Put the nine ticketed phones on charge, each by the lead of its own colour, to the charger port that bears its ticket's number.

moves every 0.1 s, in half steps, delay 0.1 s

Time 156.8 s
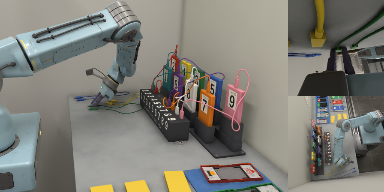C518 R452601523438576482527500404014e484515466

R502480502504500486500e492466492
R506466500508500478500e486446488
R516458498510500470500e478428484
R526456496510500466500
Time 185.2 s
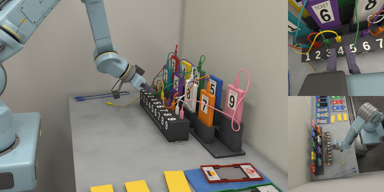C518 R509576503578560519524500403021e450471465

R440488508494516524500
R458506518496520526500e486496504
R468516528498524526500e502508510
R470518528498526524500
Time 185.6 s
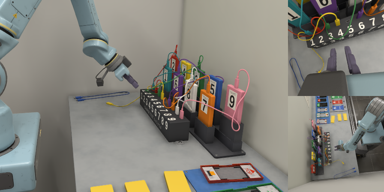C518 R495573504568573509513500401021e441465463

R470520530498526524500
R470518530500526526500
R472518528502526526500
R472518528502526526500
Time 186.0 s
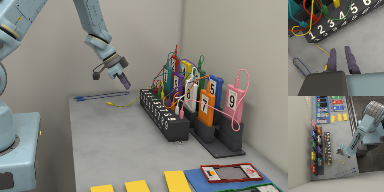C518 R489577511553585497493500400021e444469466

R468518530504524526500
R470518530506524524500
R470518532506526524500
R470518532508526524500
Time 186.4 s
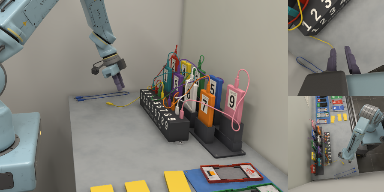C518 R482581517535593491474500403021e450474468

R470518532510524524500
R472518530510524524500
R472520532510526522500
R472520534512526522500
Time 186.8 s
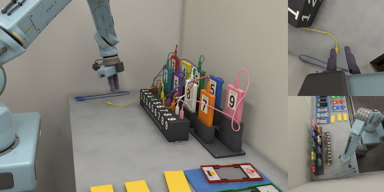C518 R475585524516598492456500410021e455479469

R472520532514524520500
R476520528512522518500
R482512522510516514500
R490508514508510510500
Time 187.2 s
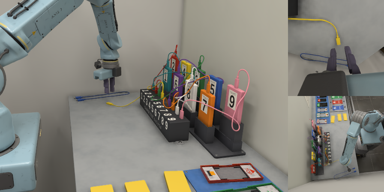C518 R469589531501600500440500420021e460484470

R494504506
R496502502502502502500
R498502500
hold
